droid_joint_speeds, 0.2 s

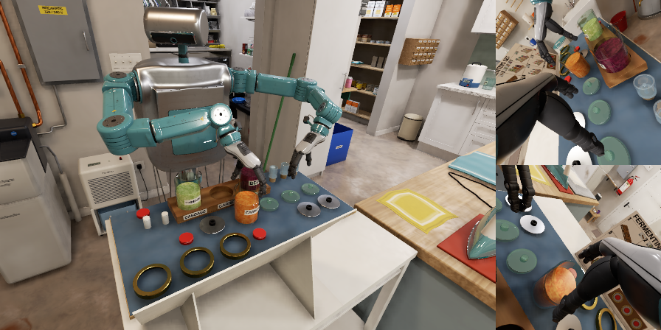R joints 82 15 -77 94 47 -79 57, 527 22 1044, 0 0 -100, 94 34 0, 96, tips 15 -13 123, 21 105 124, 4 106 126. L joints 87 58 -86 88 115 -62 -52, 502 262 1025, 0 0 -100, -27 96 0, 96, tips 16 12 123, 21 -106 124, 4 -106 125. Torso joints 357. Base. Camera 1086 -331 1480, -74 46 -49, 51 86 4

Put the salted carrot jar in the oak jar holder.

[-0.15, 0.00, -0.08, -0.02, -0.15, 0.12, 0.03, 0.00, 0.000, 0.000, 0.000, 0.000, 0.000, 0.000, 0.000, 0.000, 0.000, 0.00, 0.00, 0.00, 0.00, 0.00, 0.00, 0.00, 0.00, 0.000, 0.000, 0.000, 0.000, 0.000, 0.000, 0.000, 0.000, 0.000, 0.000, 0.000, 0.000, 0.00]
